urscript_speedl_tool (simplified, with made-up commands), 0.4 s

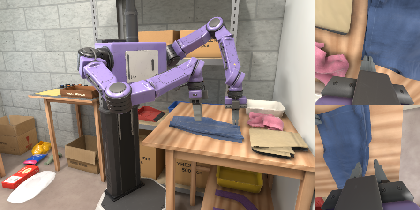R 173 307 881, 11 99 -3, -29 0 -96, 38. L 370 367 970, 8 100 -3, -95 9 29, 2. Base. Camera 393, 0 28 96, 100 1 0

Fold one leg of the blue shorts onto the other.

right: speedl(in_tool([0.156, 0.008, 0.027, 0.01, 0.14, 0.00]), a=5)
right: rq_move(160)
left: speedl(in_tool([-0.006, 0.000, -0.002, 0.00, 0.00, 0.00]), a=5)
left: rq_move(255)
set_base([0.000, 0.000, 0.000])
